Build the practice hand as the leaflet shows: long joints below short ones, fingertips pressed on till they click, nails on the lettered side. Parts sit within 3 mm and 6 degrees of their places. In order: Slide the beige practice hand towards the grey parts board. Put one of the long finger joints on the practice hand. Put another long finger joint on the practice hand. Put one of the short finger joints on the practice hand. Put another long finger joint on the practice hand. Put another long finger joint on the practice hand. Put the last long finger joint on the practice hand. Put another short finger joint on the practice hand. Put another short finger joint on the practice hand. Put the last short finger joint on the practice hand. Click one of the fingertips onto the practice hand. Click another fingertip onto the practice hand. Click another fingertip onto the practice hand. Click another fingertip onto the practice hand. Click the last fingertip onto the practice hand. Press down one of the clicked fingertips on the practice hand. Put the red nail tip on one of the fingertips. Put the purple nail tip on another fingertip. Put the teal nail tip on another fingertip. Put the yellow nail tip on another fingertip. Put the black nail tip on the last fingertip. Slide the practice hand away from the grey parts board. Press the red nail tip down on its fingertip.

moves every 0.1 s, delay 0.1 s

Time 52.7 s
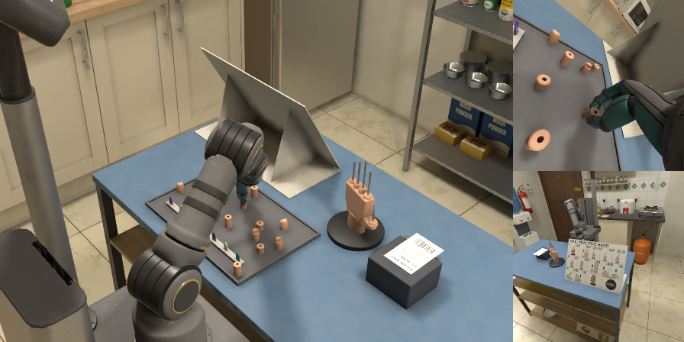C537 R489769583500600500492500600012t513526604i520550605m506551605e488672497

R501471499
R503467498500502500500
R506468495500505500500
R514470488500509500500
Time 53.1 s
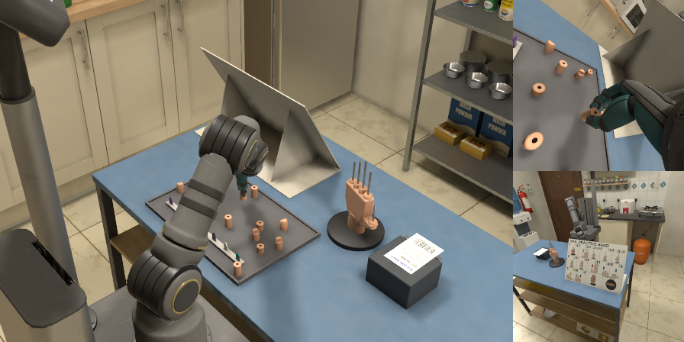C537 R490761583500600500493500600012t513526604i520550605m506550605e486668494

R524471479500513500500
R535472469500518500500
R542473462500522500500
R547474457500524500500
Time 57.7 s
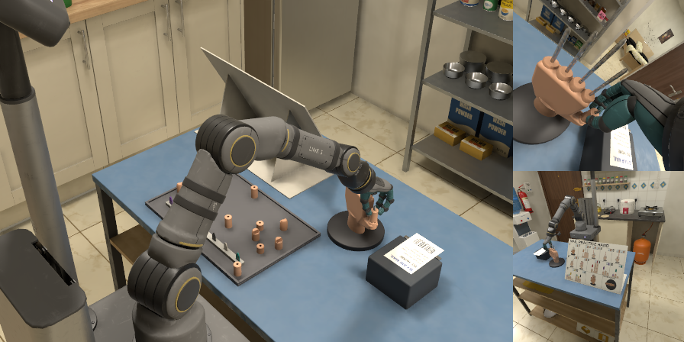C537 R565749546502600503592497540012t513525604i520549605m505550605e486666491

Rt500505499i500499499m500498499
Rt500502500i500499500m500499500
Rt500499500i500501500m500501500
Rt500499500i500501500m500502500
Rt500498500i500502500m500502500
Rt500498500i500503500m500503500
Rt500494500i500508500m500507500
Ri500509500m500508500
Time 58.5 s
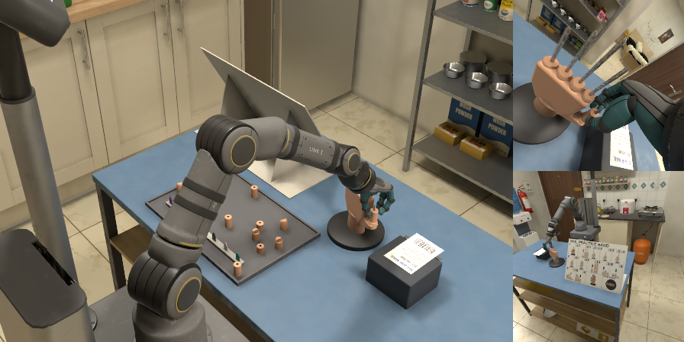C537 R565749546502600503592497540016t513523604i520551605m505552605e486666491

Rt500497500m500506500
Ri500503500
hold
R500495499
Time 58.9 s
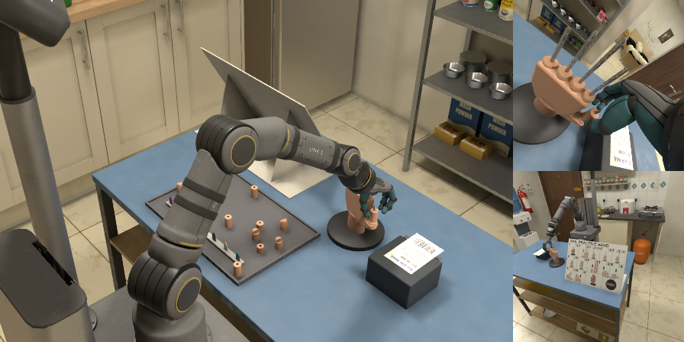C537 R565749546502600503592497540029t513518604i520560605m505560605e486666491

R500490499
R500482499
R500475499
R496472494
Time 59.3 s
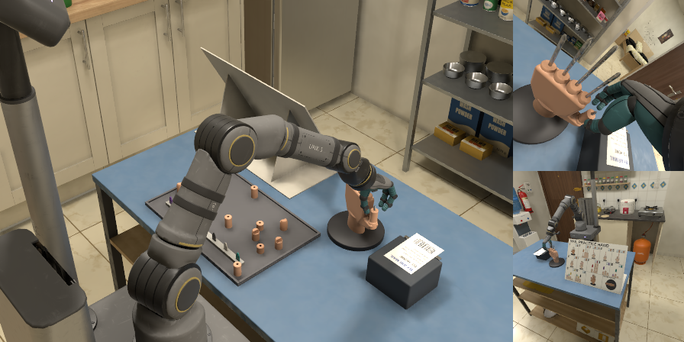C537 R565746546502600503592497540029t513518604i520560605m505560605e485665490

R490471488
R482465482
R476457479
R469449483
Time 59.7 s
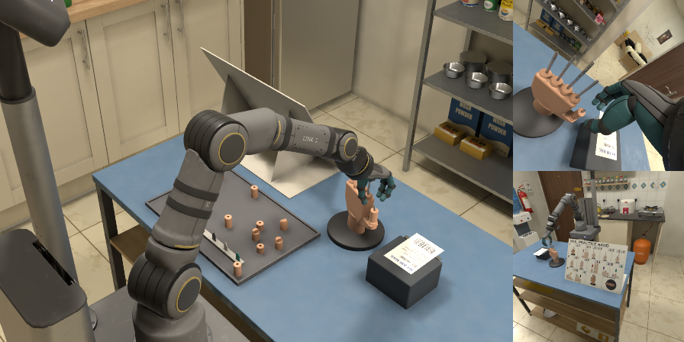C537 R562736543502600503592497540029t513518604i520560605m505560605e481660486

R464444489
R460443498
R457445508
R454451520
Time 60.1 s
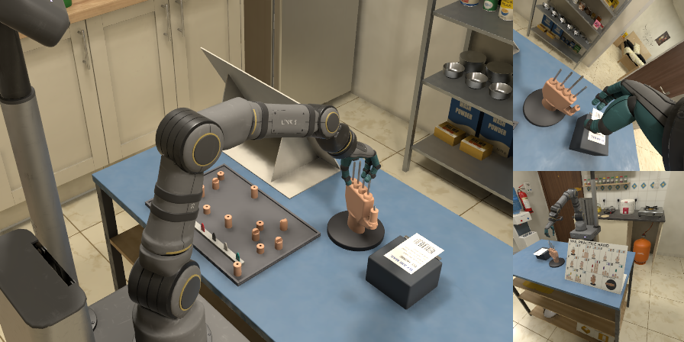C537 R550719540502600503592496540029t513519604i520560605m505560605e472653475

R451460530500498500500
R449474539500494500500
R449488545499489500500
R450504548499486501500
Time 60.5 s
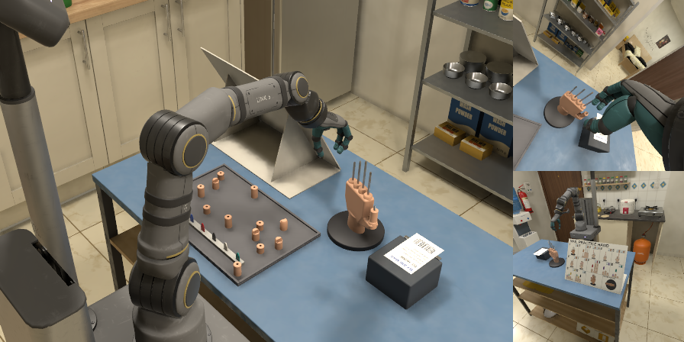C537 R535707549502600503590496543029t513519604i520560605m505560605e466651471

R453518549499485501500
R456529548499485501500
R459538546499485501500
R463545543500485501500
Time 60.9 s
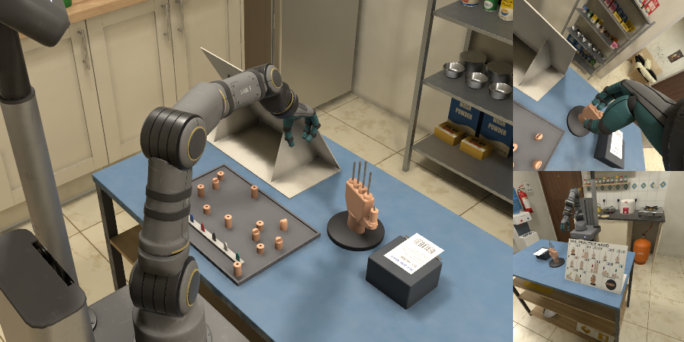C537 R520713564501600502582498557029t513519604i520560605m505560605e465652476

R466550540500485501500e498513532
R468554537500484501500
R470557534500484500500
R473559532500484500500
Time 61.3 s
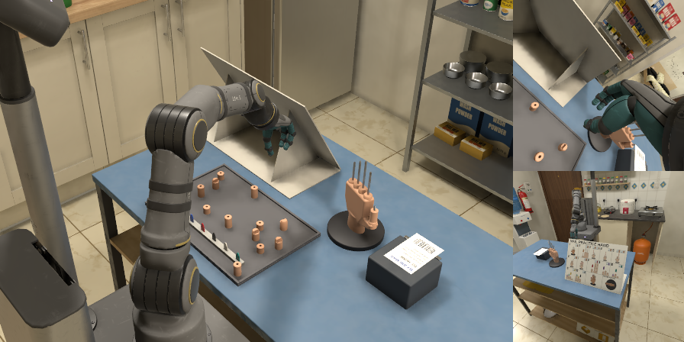C537 R509728577500600501572499570029t513519604i520560605m505560605e465656486

R475560529500485500500
R477558526499486501500
R480555523500487501500
R484548518500489501500
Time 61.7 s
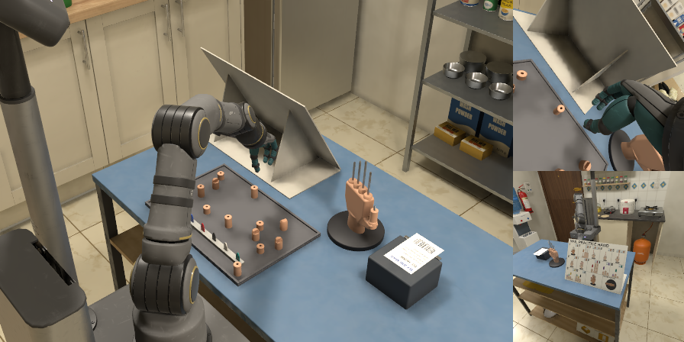C537 R501747587500600500559500580029t513519604i520560605m505560605e466663496

R488540514500491500500
R492529509500493500500
R495519506500495500500
R497511503
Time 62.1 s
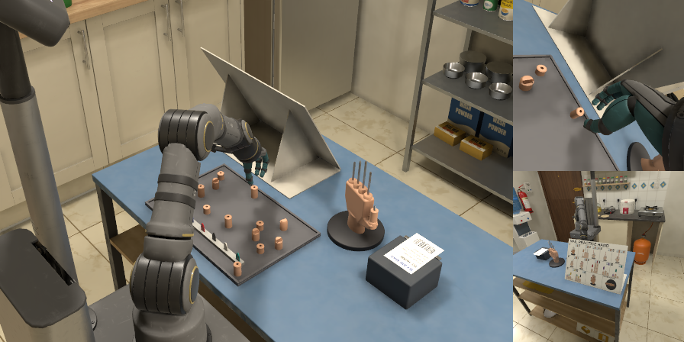C537 R497759591500600500551500586029t513519604i520560605m505560605e467669504

hold
hold
hold
hold
hold
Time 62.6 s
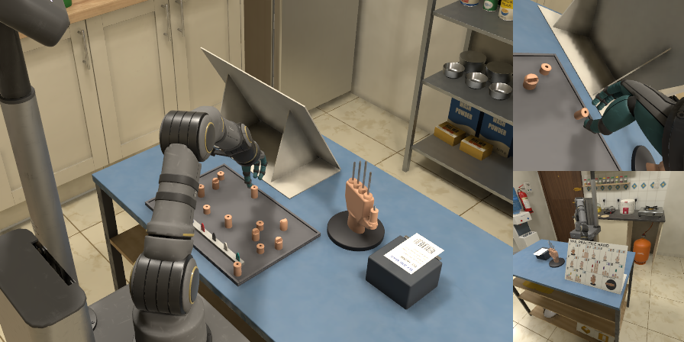C537 R496762592500600500550500587029t513519604i520560605m505560605e467671505

hold
R501502502
R501505504
R502510506
R502514506
R501517504
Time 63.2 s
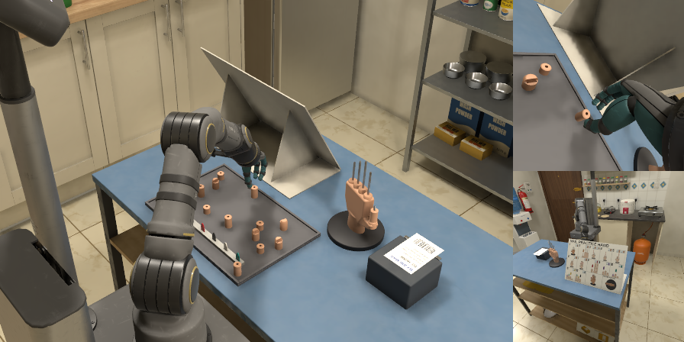C537 R496764593500600500550500587029t513519604i520560605m505560605e467672506

R501517502
R500515500
R501511500
hold
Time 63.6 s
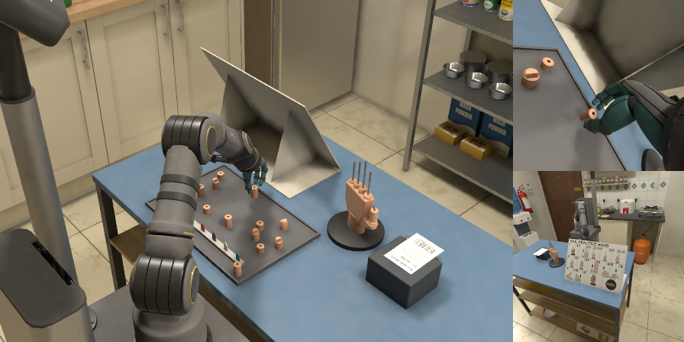C537 R496769594500600500550500587029t513519604i520560605m505560605e467676509

hold
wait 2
Rt500503500i500497500m500497500
Rt500505500i500495500m500495500
Rt500505500i500495500m500495500
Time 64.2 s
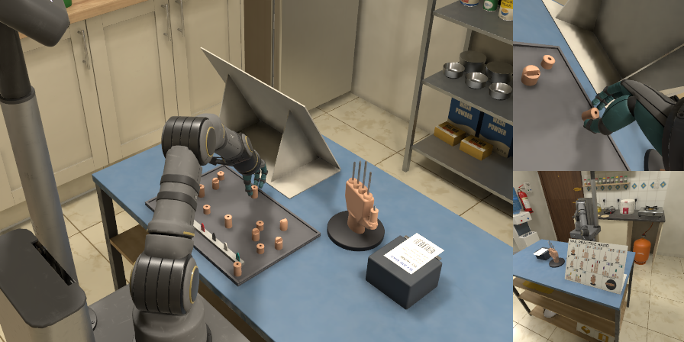C537 R496770594500600500550500587028t513519604i520559605m505559605e467677510

Rt500505500i500495500m500495500
Rt500504500i500495500m500495500
Rt500504500i500495500m500495500
Rt500504500i500494500m500494500
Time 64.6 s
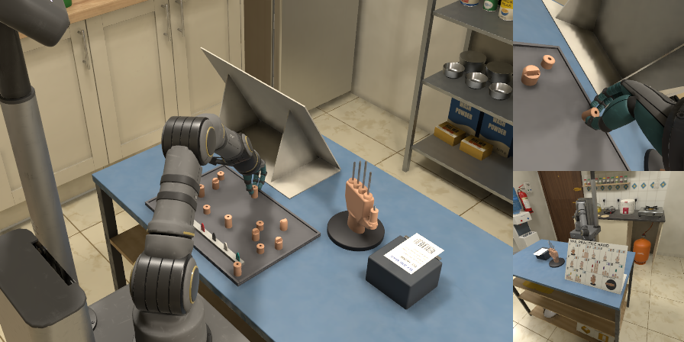C537 R496770594500600500550500587016t513525604i520553606m505553606e467677510

Rt500499500i500494500m500499500
Rt500502499i500498499m500498499
Rt500507498i499498499m500497498
R500499499t501509498
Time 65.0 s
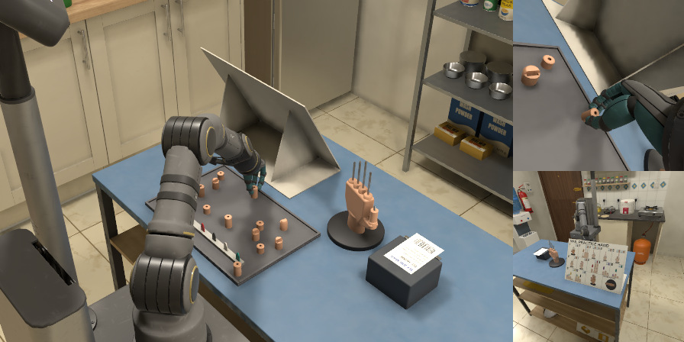C537 R496770594500600500550500587013t513524605i520548606m505550606e467677510

R500495499t500507498i499499499m500498499
R501489499
R501479499t500505499i500497499
R501471499m500497499
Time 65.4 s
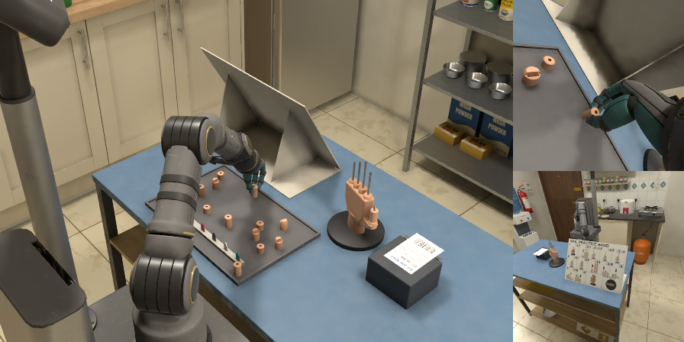C537 R496769594500600500550500587011t513527604i520550605m506551605e467676509

R502467496
R504466492t501506499i499497499
R510466482
R516464472t501506498
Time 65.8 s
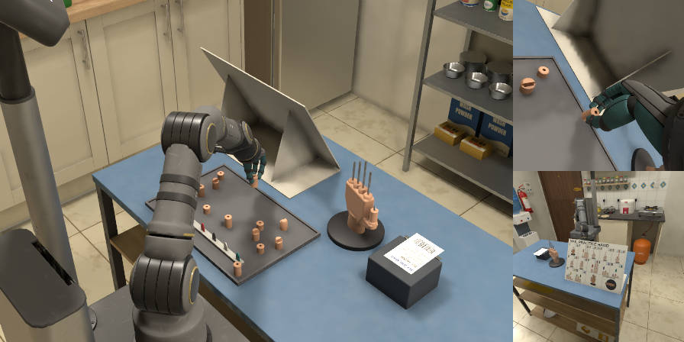C537 R497760593500600500550500587011t513526605i520549605m506550605e468671505

R524463462
R530461456t501507498m499496498
R536461454500501500500i499496499
R541461453500503500500
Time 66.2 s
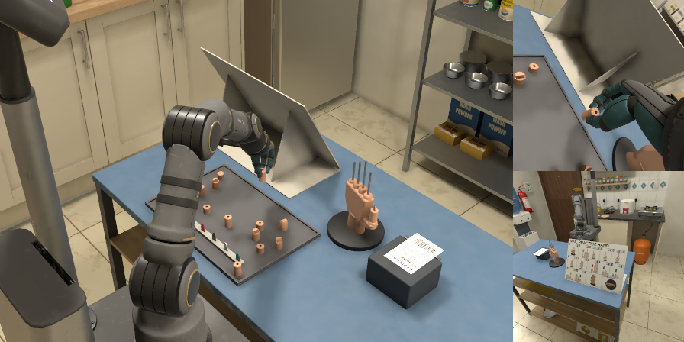C537 R503748584500600500550500587011t513526604i520550605m506550605e471662495

R545461455500508500500
R548462458499514500500
R551462462499519500500
R554463465499521501500
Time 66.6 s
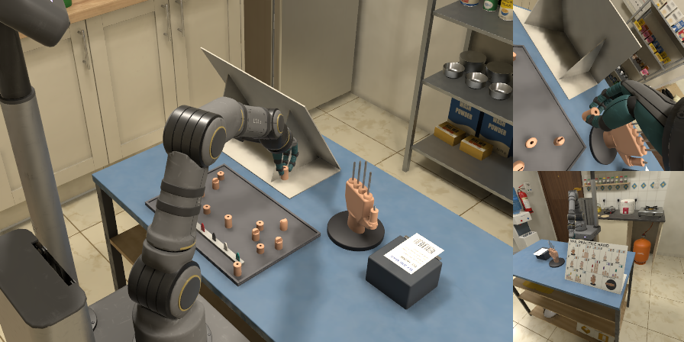C537 R516736570500600501556499583011t513527604i520549606m505550605e473656482

R557464468500522500500
R560464472500522500500
R561466476500522500500
R562468480500522500500
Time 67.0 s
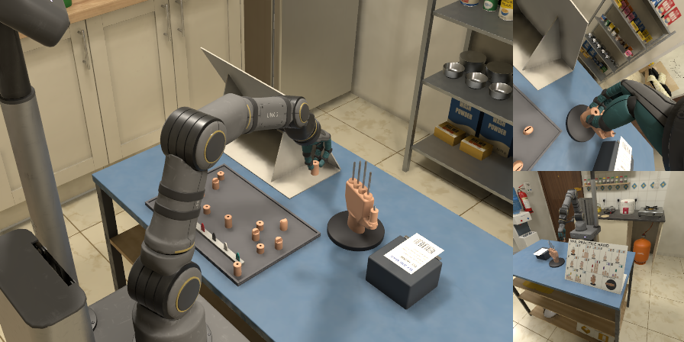C537 R533725559500600500573500568011t513527604i520549606m505550605e473654478

R559473485500520500500
R555478489500518500500
R546487493500515499500
R537495497500512499500
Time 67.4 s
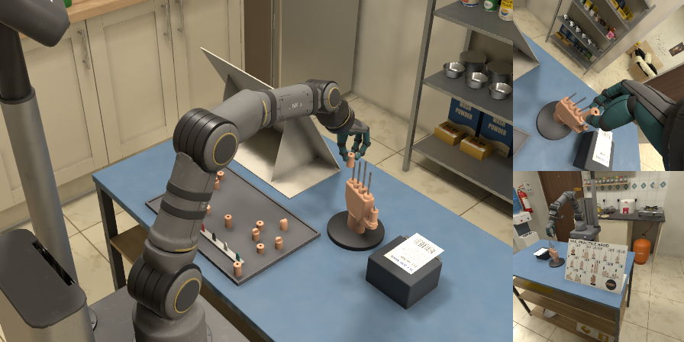C537 R552716554499600500587501550011t513527604i520549606m505550605e478657481

R525502499500508499500
R514506500500505500500
R506506499
R502504499
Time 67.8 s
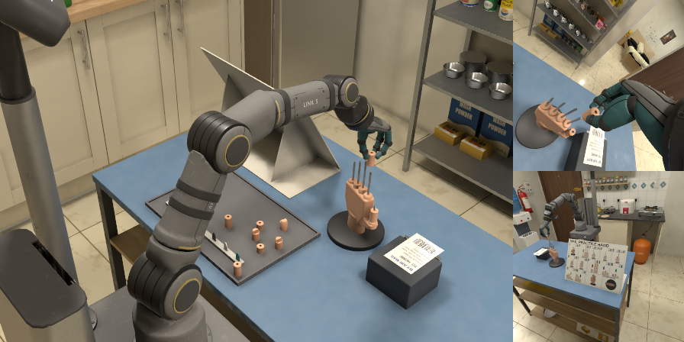C537 R561715554500600500592500540011t513527604i520549606m505550605e483661486

Rt500507498m500497499
R501501500500500499500
hold
hold
